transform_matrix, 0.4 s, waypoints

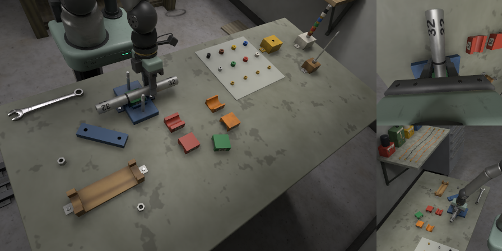R 424 70 48, 26 -1 -96, 97 1 26, 32. Camera 861 -184 631, -37 41 -83, 54 82 17
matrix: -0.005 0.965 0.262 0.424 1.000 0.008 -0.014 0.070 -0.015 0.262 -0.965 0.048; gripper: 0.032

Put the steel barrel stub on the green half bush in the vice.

matrix: -0.005 0.965 0.261 0.424 1.000 0.010 -0.015 0.055 -0.017 0.261 -0.965 0.048; gripper: 0.022
